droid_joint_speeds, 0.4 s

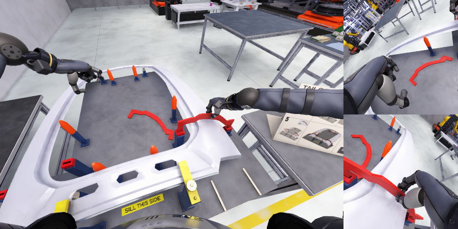R joints 103 56 -122 113 60 -39 58, 528 -198 252, -6 9 -99, 95 30 -3, 3, tips 14 40 124, 23 58 125, 6 58 125, -10 43 56, -22 42 51. L joints 82 75 -68 105 96 -63 -5, 535 320 423, 7 -6 -100, -82 57 -9, 34, tips 15 -13 110, 15 -80 110, 7 -43 74, -10 -40 66, -21 -39 60. Torso joints 753. Base. Head 0 50. Camera 127 0 740, 64 0 -77, 0 -100 0

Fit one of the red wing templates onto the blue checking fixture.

[-0.03, 0.00, 0.00, 0.00, -0.04, 0.01, 0.02, 1.00, 0.000, 0.000, 0.000, 0.000, 0.000, 0.000, 0.000, 0.000, 0.000, 0.000, 0.000, 0.000, 0.000, 0.000, 0.000, 0.00, 0.00, 0.00, 0.00, 0.00, 0.00, 0.00, 0.65, 0.000, 0.000, 0.000, 0.000, 0.000, 0.000, 0.000, 0.000, 0.000, 0.000, 0.000, 0.000, 0.000, 0.000, 0.000, 0.000, 0.000, 0.000, 0.000, 0.00, 0.00]
